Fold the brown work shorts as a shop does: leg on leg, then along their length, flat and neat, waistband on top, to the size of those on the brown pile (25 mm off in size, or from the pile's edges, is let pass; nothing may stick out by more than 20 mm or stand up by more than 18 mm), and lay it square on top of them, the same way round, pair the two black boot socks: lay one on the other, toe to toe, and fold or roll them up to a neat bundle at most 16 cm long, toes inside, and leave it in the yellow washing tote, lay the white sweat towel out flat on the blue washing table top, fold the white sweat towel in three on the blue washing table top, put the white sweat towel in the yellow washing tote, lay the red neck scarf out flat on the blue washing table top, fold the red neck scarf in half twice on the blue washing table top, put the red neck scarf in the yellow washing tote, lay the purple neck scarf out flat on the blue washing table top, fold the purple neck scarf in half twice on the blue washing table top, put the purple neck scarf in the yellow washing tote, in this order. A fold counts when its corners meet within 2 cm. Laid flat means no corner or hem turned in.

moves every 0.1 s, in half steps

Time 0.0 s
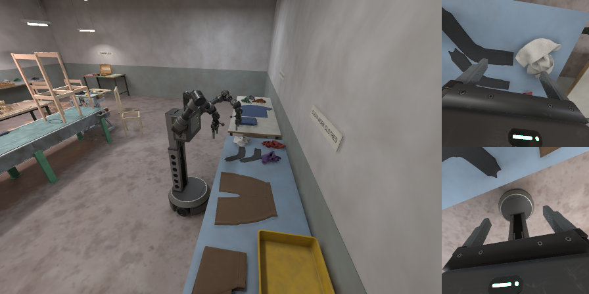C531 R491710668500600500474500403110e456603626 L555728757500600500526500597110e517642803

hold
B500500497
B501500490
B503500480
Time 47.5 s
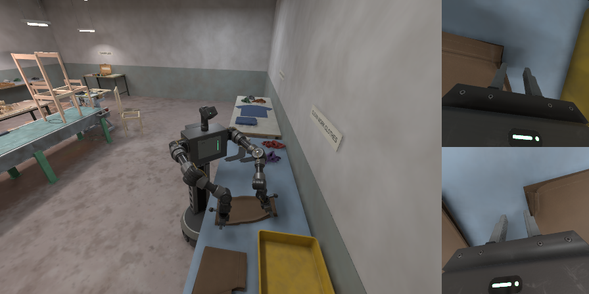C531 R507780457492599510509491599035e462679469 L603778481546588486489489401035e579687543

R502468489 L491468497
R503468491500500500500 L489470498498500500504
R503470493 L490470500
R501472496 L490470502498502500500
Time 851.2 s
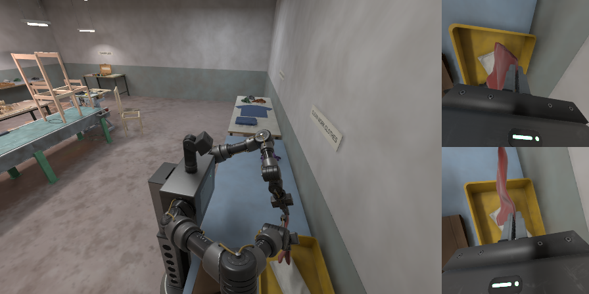C531 R589708385548576544588456480004e516633312 L600711427543590490588456481004e568625489

hold
hold
hold
hold
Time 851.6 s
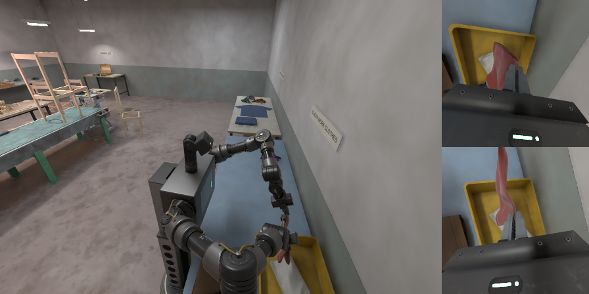C531 R589708385548576544588456480004e516633312 L600711427543590490588456481004e568625489

hold
hold
hold
hold
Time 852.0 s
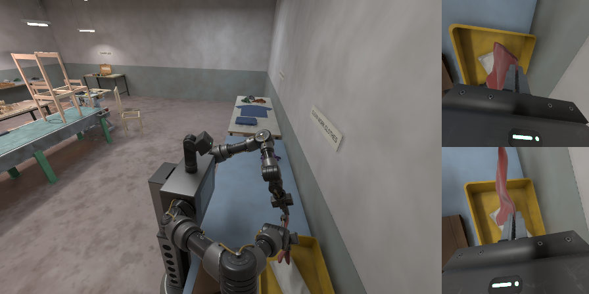C531 R589708385548576544588456480004e516633312 L600711427543590490588456481004e568625489

hold
hold
hold
hold
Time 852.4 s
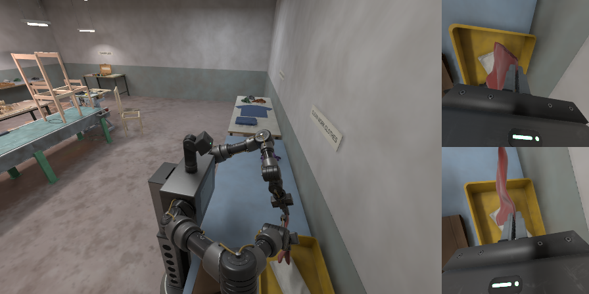C531 R589708385548576544588456480004e516633312 L600711427543590490588456481004e568625489

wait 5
R502500500 L502500500
R506500499 L504500499
R512500496 L508500497
R515500496500498498500 L514500496500498498500
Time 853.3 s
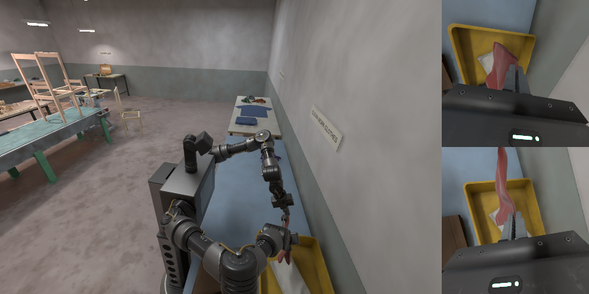C531 R591708385548576544588456480004e516633312 L601711427543590490588456481004e569625489

R521500495 L519500495
R527500492500498498500 L525500494500498498500
R535502490500498498500 L529502491500498498500
R541506487499498496500 L535506490499496496500
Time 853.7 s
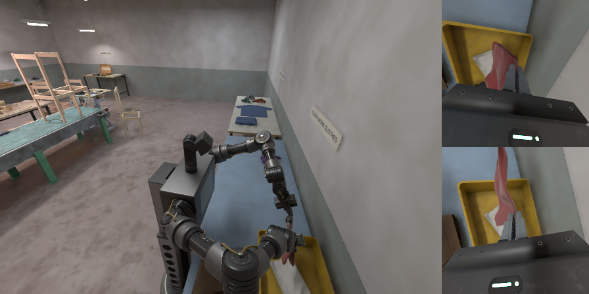C531 R596708383548576544587455482004e518635313 L606711425544589491587455482004e569627487

R543508487499496496500 L539508490499496496500
R544508487499496496500 L539508490499496496500
R545508489499496496500e519506517 L541508487499496496500
R545508489499498496500e519508517 L541510489499496496500
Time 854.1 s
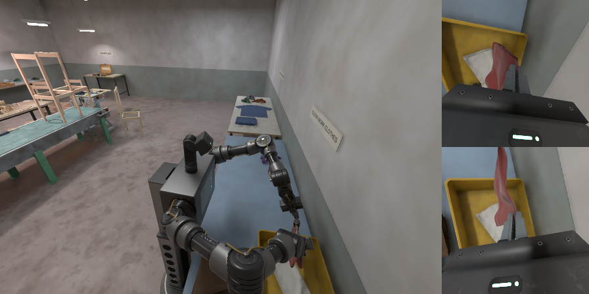C531 R605710380549575545587453485004e522638315 L614713423546588492587453485004e570630484

R545510489499498496500 L541510489499496494500
R545514489499498496500 L541510491
R545514489499496496500 L543514489497498496500
R543516491499498496500 L543516489497498496500
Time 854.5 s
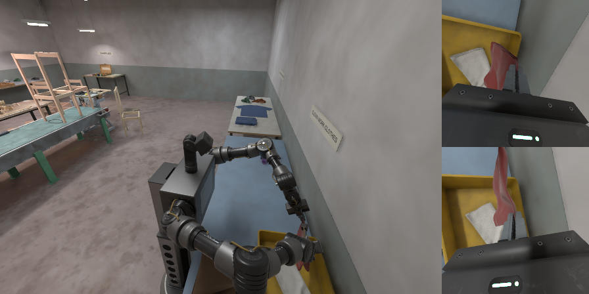C531 R615713378550574546586450487004e526641319 L623716420549587492586451487004e571635480

R543520491499500496500 L541520491499498494500
R540524494499500494500 L540524496e503522481
R538526494 L538526496499500494500
R536530494499500496500 L536528496
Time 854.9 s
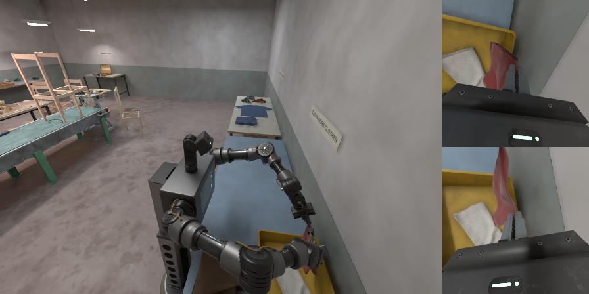C531 R623718376551572546584448488004e531647322 L631720419551585492585448487004e571640476

R534532497499500496500 L536532496499500496500
R534532497499500496500 L536532496499500496500
R532534497499502496500 L534534495499500494500
R532536495499502494500 L532534495
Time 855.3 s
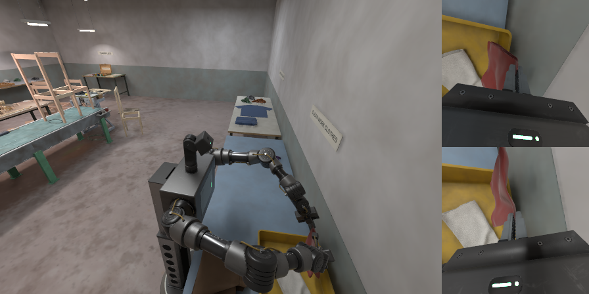C531 R630725376553571546583446488004e535653326 L639727418554584492583446487004e572647473

R530536495 L528534498499500496500
R528538496499500496500 L526536496499500494500e505546493
R524540498499500496500 L524542496
R520542499499500496500 L520544499
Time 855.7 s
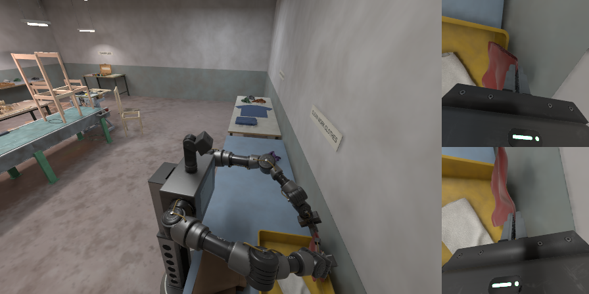C531 R636733375555570545582444488004e539661331 L644735417556582492582443488004e573656470

R514544498 L516542499500500498500
R508544499 L508544499
R494540501e501520506 L494540499e503536506
R480536501 L480536503
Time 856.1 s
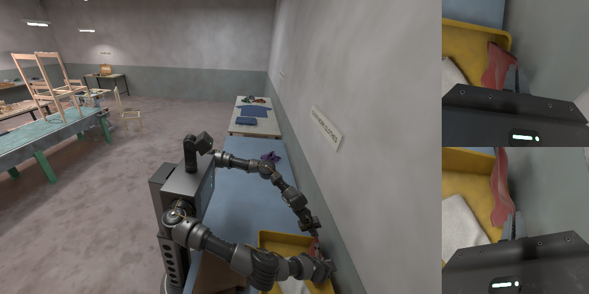C531 R638742374556570545581443488004e540668333 L646744417557582492581443488004e573664469

R468530505 L471530507
R462528506 L462528506
R460528506 L460530504
R462532504500500502500 L462532506500500502500
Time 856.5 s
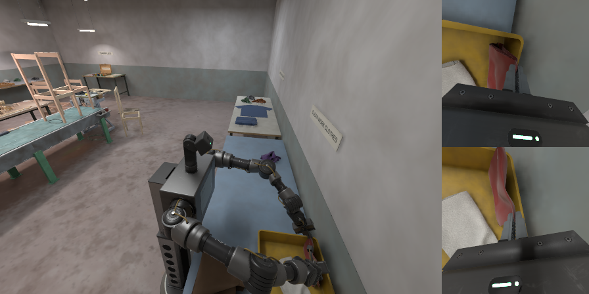C531 R631748376556569545581443488004e538670328 L639751418557582492581443488004e575667473

R464532506 L464532506
R464532506500500502500 L464532506499500504500
R464530506500500502500 L464532506
R462532506499500504500e487524482 L464532506500500502500
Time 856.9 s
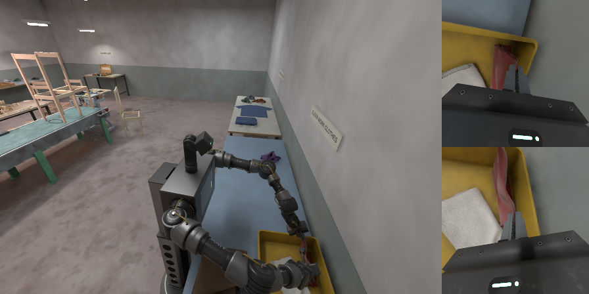C531 R623755377555570545582444487004e535672325 L632758419555583491582444488004e576670476

R464532504e487520484 L464532504500500502500
R464532504498500502500e490514487 L464532506501500504500
R464532504498502502500e490512487 L464532506
R462532506499502504500 L464532506500500502500
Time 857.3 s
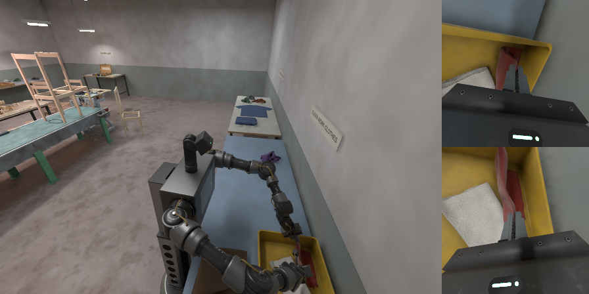C531 R616762377554572544583445488004e533676322 L624764420554584492583446488004e576673477

R463530508499502504500 L466532505501500504500
R462530506499502504500 L464532506e497512494
R462532506497502505500 L464532506501500504500e497512494
R460530504497502507500 L462530504501500506500e498516498
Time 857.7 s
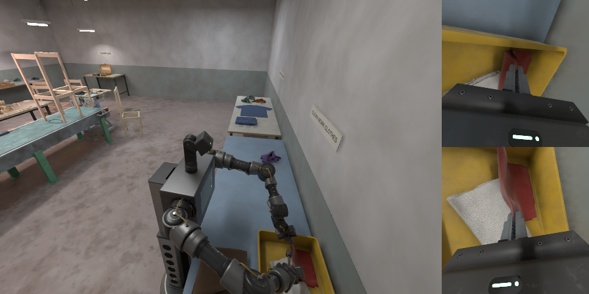C531 R608768379552574542584448487004e531679320 L617771421552585492584447487004e576676477

R460530506495502509500 L462530506501500508500
R460530506495502509500e495516497 L464530506501500508500
R463530508497502509500e491526493 L464530506501500508500
R464528504497502509500e491524493 L464528506501500508500
